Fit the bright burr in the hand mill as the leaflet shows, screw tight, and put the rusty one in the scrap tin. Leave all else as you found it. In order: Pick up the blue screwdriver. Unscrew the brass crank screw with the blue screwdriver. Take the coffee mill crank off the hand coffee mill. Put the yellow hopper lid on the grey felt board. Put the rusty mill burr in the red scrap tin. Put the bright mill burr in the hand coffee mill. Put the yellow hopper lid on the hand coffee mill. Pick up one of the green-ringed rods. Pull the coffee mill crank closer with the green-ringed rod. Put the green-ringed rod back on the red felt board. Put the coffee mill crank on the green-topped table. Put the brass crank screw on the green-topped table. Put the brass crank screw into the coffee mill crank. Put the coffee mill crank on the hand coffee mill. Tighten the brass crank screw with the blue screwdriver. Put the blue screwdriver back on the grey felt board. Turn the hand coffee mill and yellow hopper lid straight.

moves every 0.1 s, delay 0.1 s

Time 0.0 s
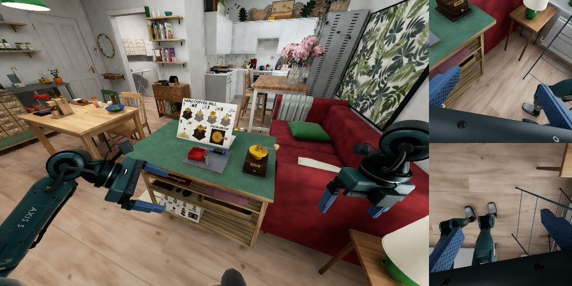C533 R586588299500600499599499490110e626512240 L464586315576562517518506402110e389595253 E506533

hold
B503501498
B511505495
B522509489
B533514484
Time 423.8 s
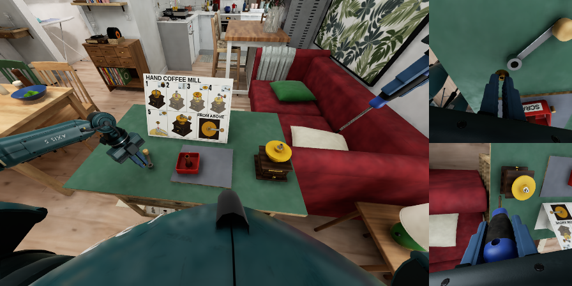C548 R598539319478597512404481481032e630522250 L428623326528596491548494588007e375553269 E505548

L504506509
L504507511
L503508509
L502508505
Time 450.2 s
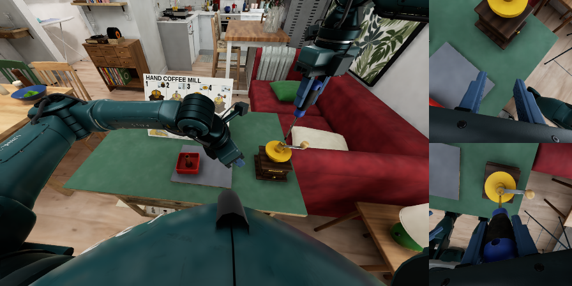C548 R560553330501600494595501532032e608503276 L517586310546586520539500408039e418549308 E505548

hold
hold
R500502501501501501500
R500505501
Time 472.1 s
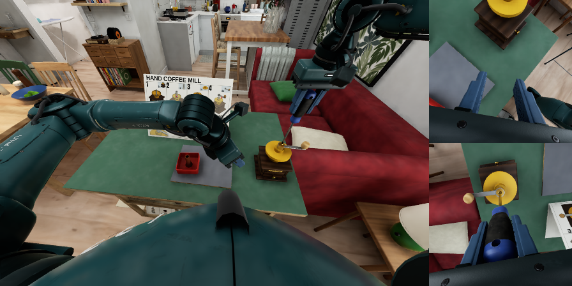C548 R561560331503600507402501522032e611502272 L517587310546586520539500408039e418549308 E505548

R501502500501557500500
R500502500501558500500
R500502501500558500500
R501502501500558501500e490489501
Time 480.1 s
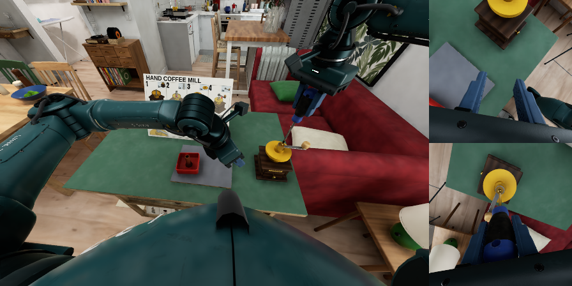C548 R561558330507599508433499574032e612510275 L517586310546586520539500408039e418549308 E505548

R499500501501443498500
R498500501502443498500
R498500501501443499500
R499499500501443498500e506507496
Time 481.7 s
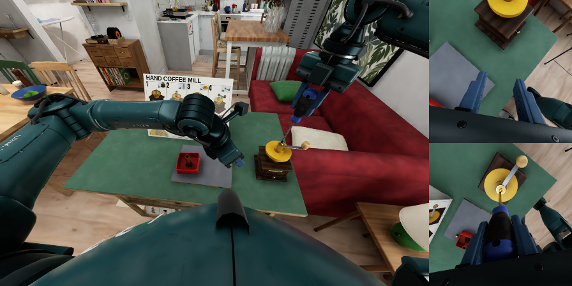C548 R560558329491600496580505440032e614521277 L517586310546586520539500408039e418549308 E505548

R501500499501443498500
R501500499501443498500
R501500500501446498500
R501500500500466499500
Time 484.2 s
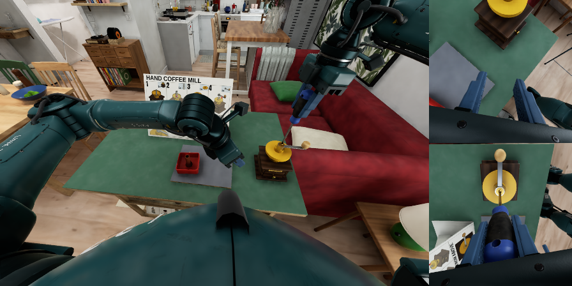C548 R560560330491600502495501400032e616522276 L517586310546586520539500408039e418549309 E505548

R500506502500548501500
R501506502500549501500
R501505502500549501500
R501505502500549501500
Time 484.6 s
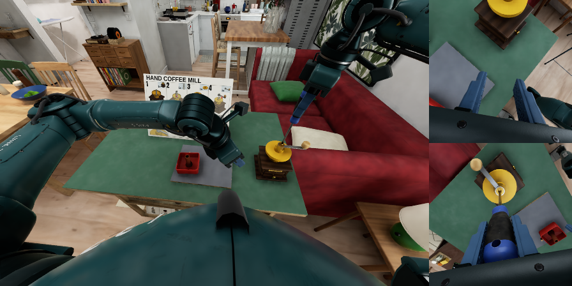C548 R560560331494600508432502426032e616521276 L517586310546586520539500408039e418549309 E505548

R501506502500549500500
R501506501500549500500
R502505501500549501500
R502505501500549501500
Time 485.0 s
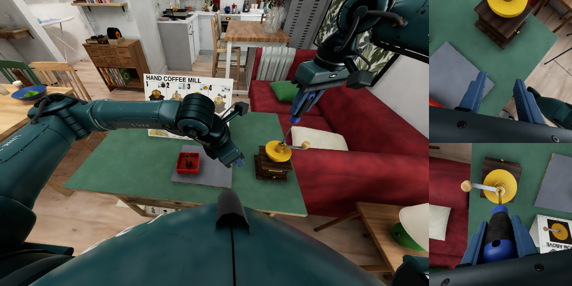C548 R560560331501599510401502486032e615519276 L517586310546586520539500408039e418549309 E505548

R502506501500550501500
R501505501500551500500
R501505500500551500500
R501506500500551500500
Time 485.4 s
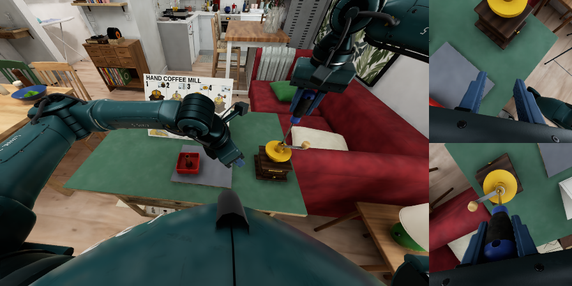C548 R561560331507599508414502551032e613517278 L517586310546586520539500408039e418549309 E505548

R503506500500552500500
R503505499499552500500
R502505499499552500500
R501505499499546501500
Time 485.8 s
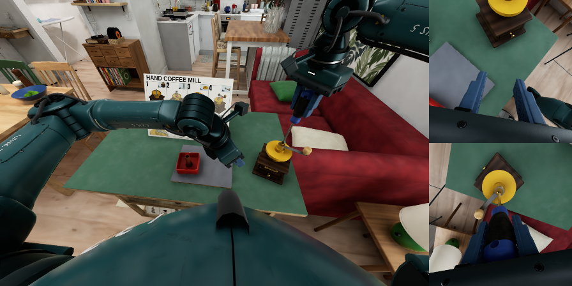C548 R561560331510599503467501594034e611516280 L517586310546586520539500408039e418549308 E505548

R501504499499528501500
R501504500499512500500
hold
hold
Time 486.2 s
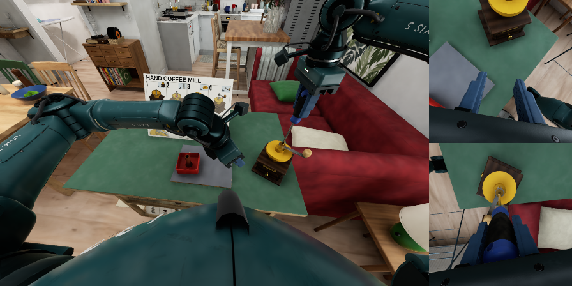C548 R561560331510599500498501600033e610516280 L517586310546586520539500408039e418549308 E505548

R501498500
R501493500499499500500
R501491500499480500500
R500492500500459499500
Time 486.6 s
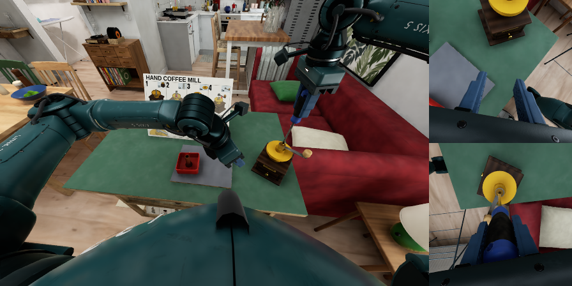C548 R561559330510600499496501600033e610515280 L517586310546586520539500408039e418548308 E505548

R499497500500449499500e503499497
R499498501500447500500
R499497501500447500500
R499498501500447500500
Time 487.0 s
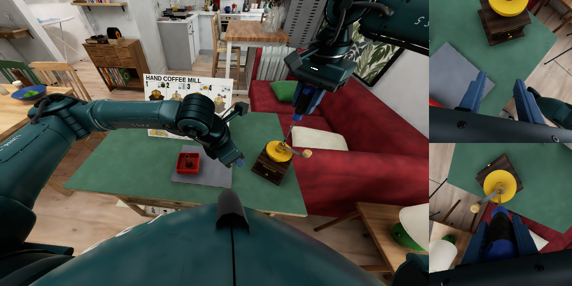C548 R561557331509599505430502571033e612516278 L517587310546586520539500408039e418549308 E505548

R499498501499447500500
R499498501499447499500
R499497500500447500500
R499497500500447500500
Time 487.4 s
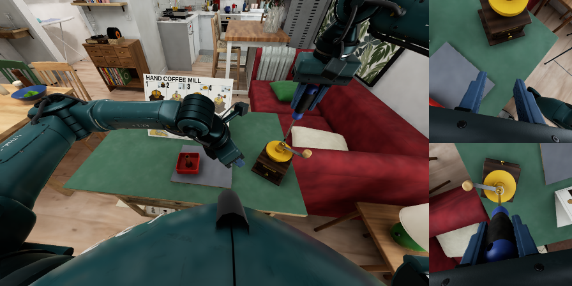C548 R560557331503600509400503502033e614519277 L517587310546586520539500408039e418549308 E505548

R499498500500447500500e503502497
R499498500500451500500
R498495500501468501500
R497494500502485503500
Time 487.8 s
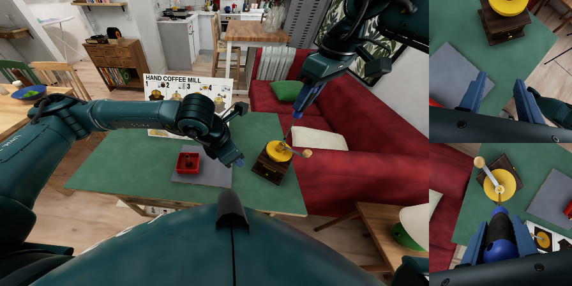C548 R560555331496600508424502436033e615520277 L517586310546586520539500408039e418549308 E505548

R493492499503493507500
R488491498505494510500 L500499500
R481492496506492512500 L500494500500502499500
R475495494507491513500 L500486500500504497510
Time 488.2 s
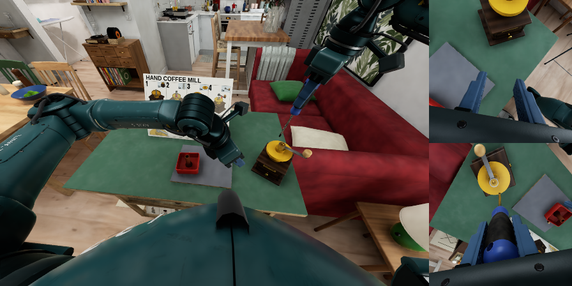C548 R556552331484598513432499427033e617522274 L517586310546586520539500408039e418548308 E505548

R471498494507491514500 L499475500501506494500
R470498494507491515500 L499464499501508492500
R470498493506490515500 L498455499501511490500
R470498492507490514500 L497451500502513489500
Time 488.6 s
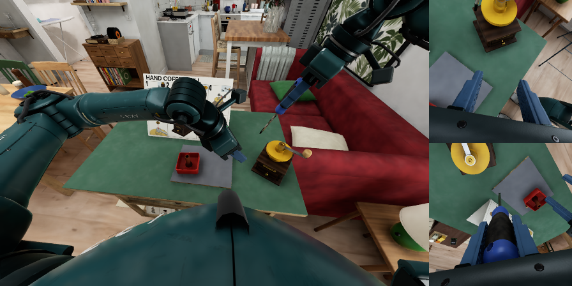C548 R544551328462591518444493418033e620526272 L517574310556581516530498405049e412545307 E505548

R470499493507490514500 L491454503502513489500
R471500493507490515500 L483461505502513489500
R472503493507491515500 L473470510501512488500
R472504492507491514500 L465478513501512488500
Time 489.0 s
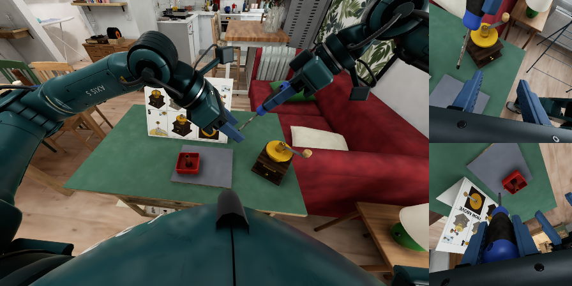C548 R532551325442579520458492410033e621533271 L512555311570571506511498401049e401544301 E505548

R472505492507490514500e502514498 L463484514501512489500
R472506492507490515500 L466488513502511491500
R473507492507490515500 L475492510502508493500
R474506491507491514500 L485495506501505496500
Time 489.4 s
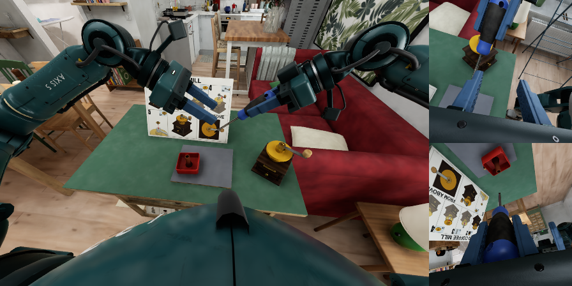C548 R520553321424562518473494404033e622540271 L497549317580560495494499400049e390549291 E505548

R476505492506492513500 L493497502500502498500
R478504493506492512500
R484503495505494509500 L500500500
R490503496503496506500
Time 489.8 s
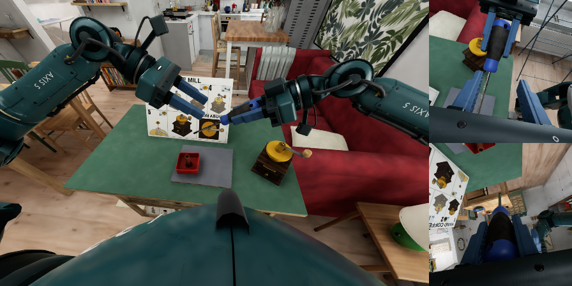C548 R510555318412546512486499401033e620548272 L494548318582557493492500400049e389549290 E505548

R495501498
hold
hold
hold
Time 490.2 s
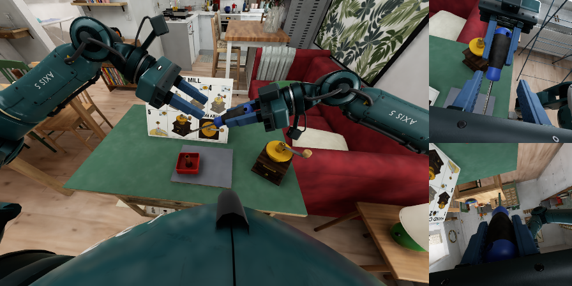C548 R508556317410543511488500401033e619549272 L494548318582557493492500400049e389549290 E505548

hold
hold
L500501500
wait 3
L504504501
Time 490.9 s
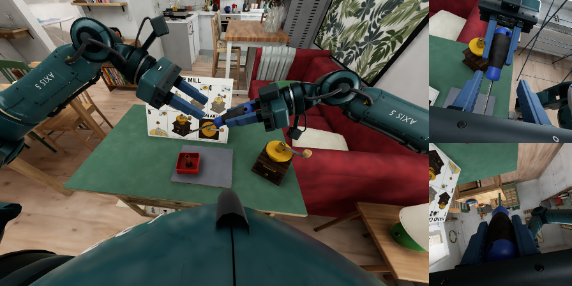C548 R508556317410543511488500401033e619549272 L494548318582557493492500400049e389549290 E505548

L509510502
L514516504
L517520505
L516519504e510505507
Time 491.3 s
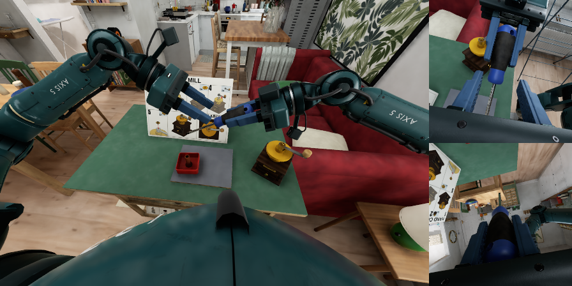C548 R508556317410543511488500401033e619549272 L499554319582557493491500400049e393552292 E505548

L514516502
L509511500
R500500500 L506508499
hold
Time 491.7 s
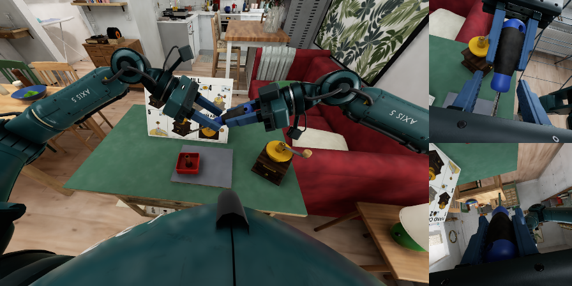C548 R508556317410543511488500401033e619549272 L504560319582557493492500400049e395554294 E505548

L501501500
hold
L500500500500500501460
L500500500500500501460
L500500500500500500460
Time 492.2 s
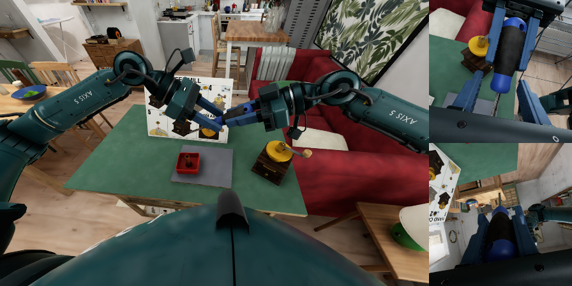C548 R508556317410543511488500401033e619549272 L504560319581558493491500400042e395554294 E505548

L500500500500500500462
hold
hold
hold
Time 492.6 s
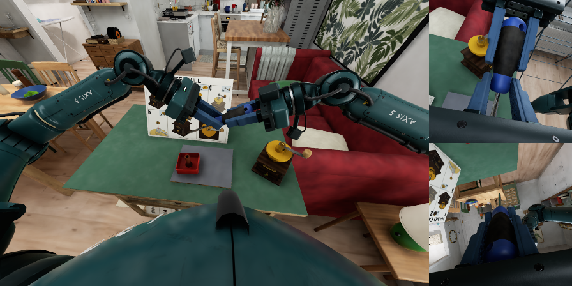C548 R508556317410543511488500401033e619549272 L504560319581558493491500400026e395554294 E505548

hold
R500500500500500500523
hold
hold
hold
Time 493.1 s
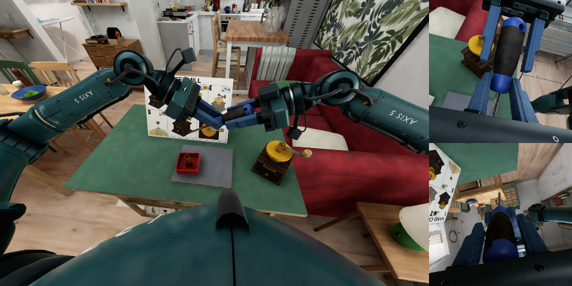C548 R508556317410543511488500401056e619549272 L504560319581558493492500400026e395554294 E505548

hold
hold
R503499499
R507496499
R515491498
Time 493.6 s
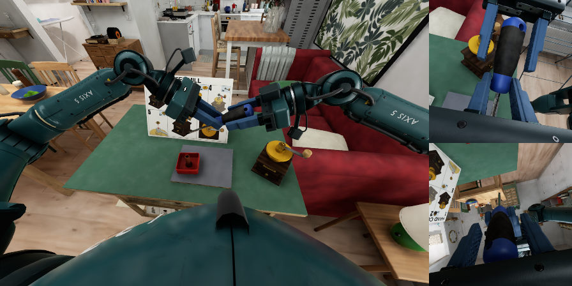C548 R509555317410543511488500401056e620549271 L504560319581558493491500400026e395554294 E505548

R524485497
R532480497 L499502502
R536477496 L497507506501500501500
R537474497 L494516513501500504500
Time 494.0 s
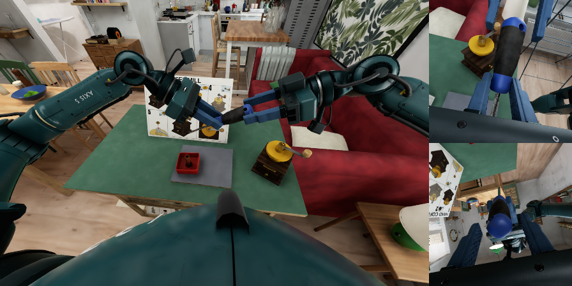C548 R522547316410543511488500401056e625546263 L503561321581558493492500400026e395554294 E505548

R537471497499501499500 L491527521501501507500
R538471499499504497500 L489535528501501508500
R541473500498508494500 L487540532501501509500
R544474501497510492500 L487542532501501510500
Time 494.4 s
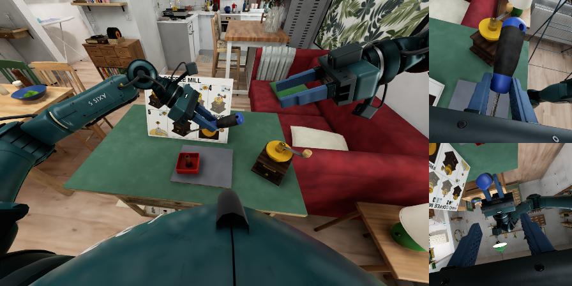C548 R538536315413547516482499402056e630541254 L499575331574567493490500401026e398556295 E505548

R548475503497512490500e508482481 L488544530501501510500
R548478503497513490500e504482483 L490546526501500510500
R544479503497513490500 L492549523502500510500
R536483502497511492500 L494551519502501510500
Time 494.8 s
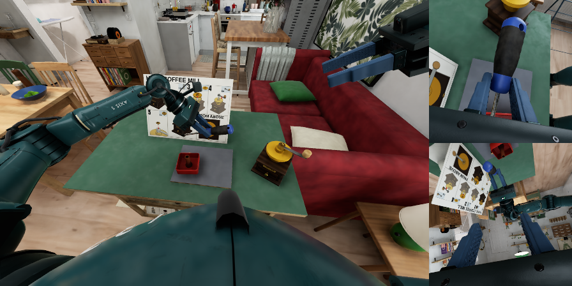C548 R558526317425560529464499407056e632534247 L494595343563577493489500401026e403560298 E505548

R525488502498508494500 L495551517502501510500
R514495501 L496551515501500510500
R505498500 L497548513501500508500
L497542510501500506500
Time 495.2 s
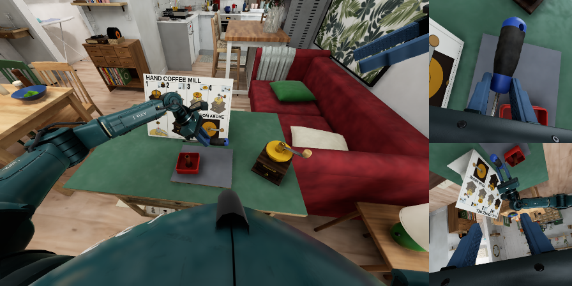C548 R565523317430564533457500410056e633532246 L492616349552585493487500401026e411565300 E505548

L498535506501500504500
L499525503501500502500
L500515501
L500508501
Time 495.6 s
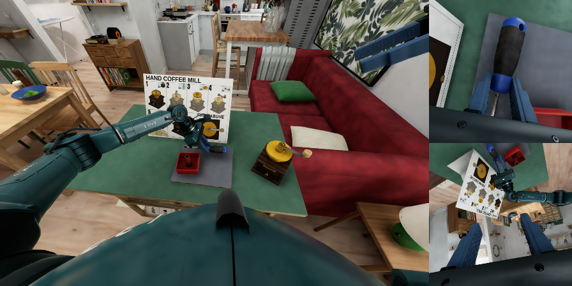C548 R565523317430564533457500410056e633532246 L492628351548587493487500401026e414569300 E505548

hold
hold
hold
L499499500
hold
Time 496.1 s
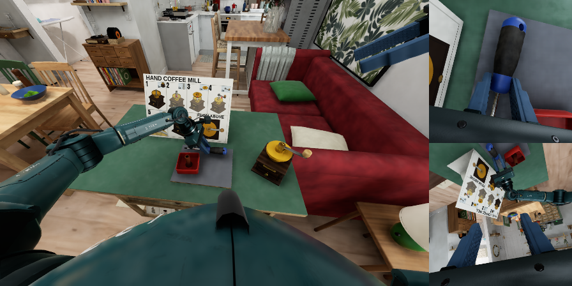C548 R565523317430564533457500410056e633532246 L492628351548587494487500401026e414569300 E505548

L500501500
L500504500
L500505500
L500505500
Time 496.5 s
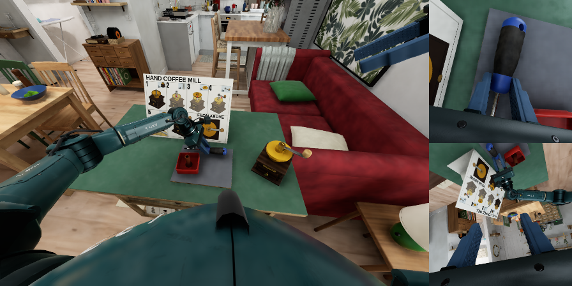C548 R565523317430564533457500410056e633532246 L492630351549587494487500401026e415570300 E505548

L500504500
L500505500
L500505500
L500500500
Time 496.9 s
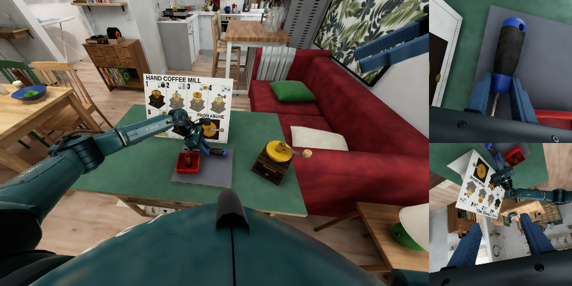C548 R565523317430564533457500410056e633532246 L492631351549587494487500401026e415570300 E505548

hold
hold
hold
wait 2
L500500500500500500519
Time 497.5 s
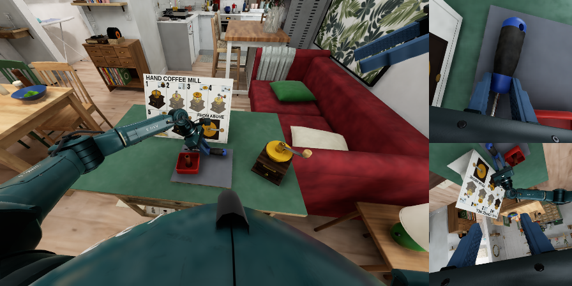C548 R565523317430564533457500410056e633532246 L492631351548587494487500401026e415570300 E505548

hold
hold
hold
hold
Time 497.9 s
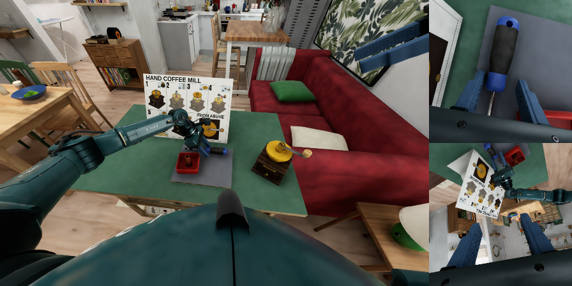C548 R565523317430564533457500410056e633532246 L492631351548587494487500401045e415570300 E505548

L500497500
L500492500
L501482499
L501474498
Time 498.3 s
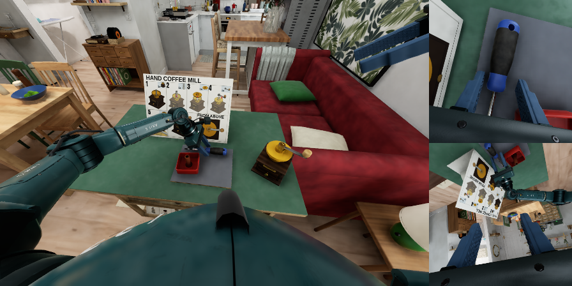C548 R565523317430564533457500410056e633532246 L492627351548587494487500401045e414569300 E505548

L504467494
L507463488
L512459482
L516459478500501500540
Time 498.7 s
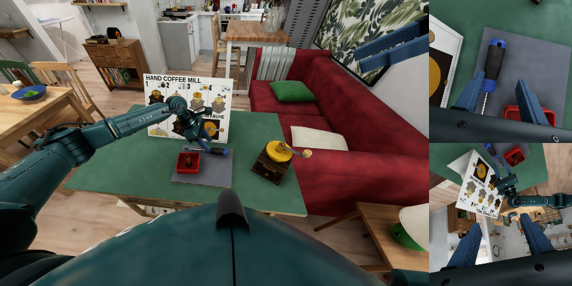C548 R565523317430564533457500410056e633532246 L495612346549587494487500401045e411563301 E505548

L525463479500502500540
L533468483499503501540
L542474486499504501540
L547478489500504501540
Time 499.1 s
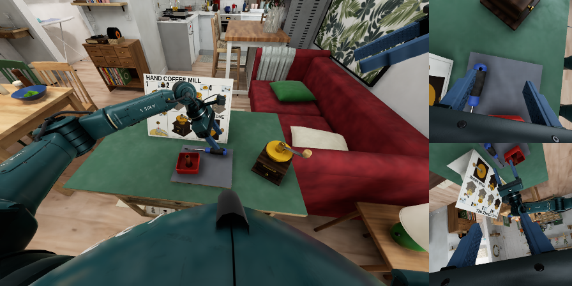C548 R565523317430564533457500410056e633532246 L508598339548588492484500401077e418558306 E505548

L550480491500505500533
L551480492500505500500
L551481492500505501500
L550483492500504501500
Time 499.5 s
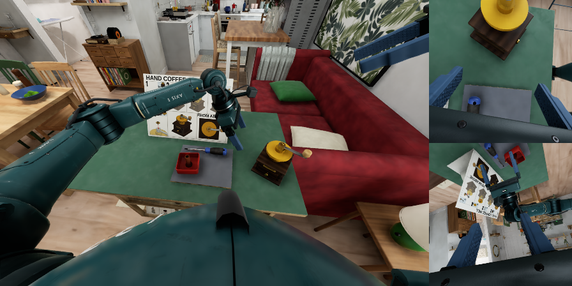C548 R565523317430564533457500410056e633532246 L530589335546588489477499403110e437553312 E505548

L546488492500504500500
L542495493501503500500
L537503495
L533510497
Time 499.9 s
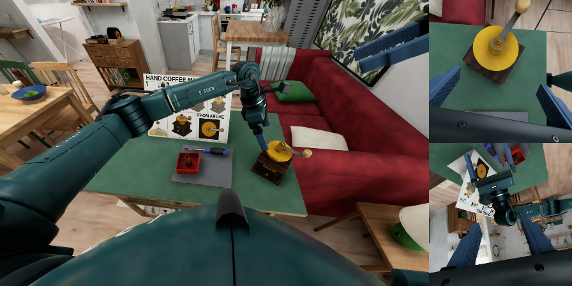C548 R565523317430564533457500410056e633532246 L548587332545589487472500404110e455550312 E505548

L529513497
L526513497
L520510498
L513507499
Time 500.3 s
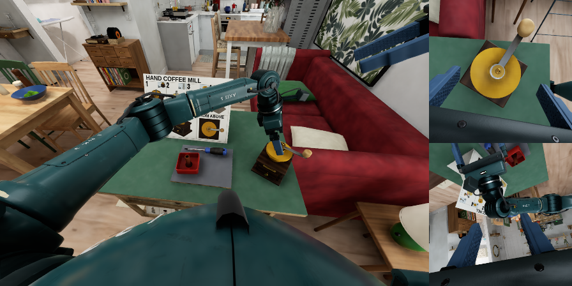C548 R565523317430564533457500410056e633532246 L559592331545589487473500404110e465551309 E505548

L506503500
L502501500
hold
hold
L501506500
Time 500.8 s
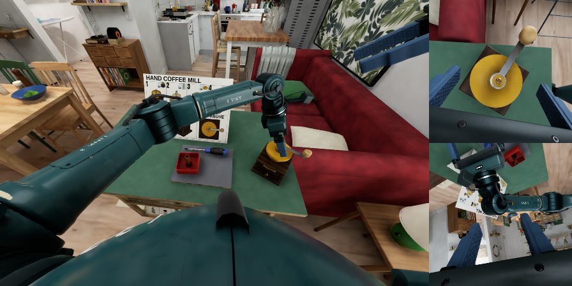C548 R565523317430564533457500410056e633532246 L560593331545588487473500404110e467551309 E505548

L501513500
L502521500
L502526500
L502526500499500499500
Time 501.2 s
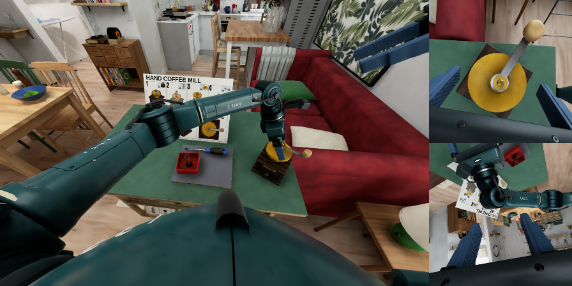C548 R565523317430564533457500410056e633532246 L561601331545589487473500404110e468554307 E505548

L501522501
L500516500500500500500
L500509500
L500504500
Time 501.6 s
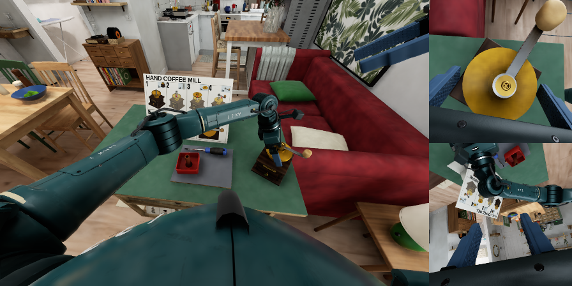C548 R565523317430564533457500410056e633532246 L561608331545588487472500404110e469558306 E505548

hold
hold
L500500499500500500460
L500500499500500500460
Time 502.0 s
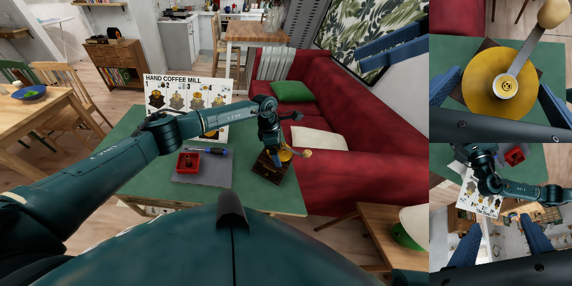C548 R565523317430564533457500410056e633532246 L561608331545588487472500404104e469558306 E505548

L500500500500500500460
L500500500500500500460
L501500500500500500490
L501500500500500500490
L501500500500500500490
hold
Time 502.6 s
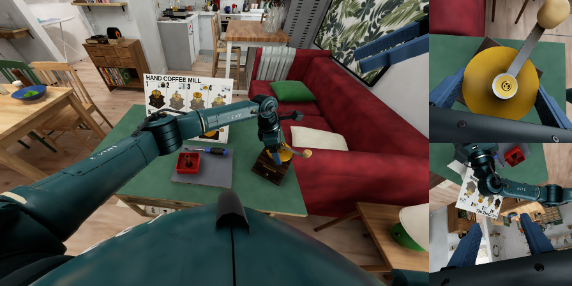C548 R565523317430564533457500410056e633532246 L561608332545588487472500404090e469558306 E505548

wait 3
L501500500500499500500
L501500500500497500500
L500500500500494500500
L500500500500491500500
L500500500500490500500
L500500501500489500500
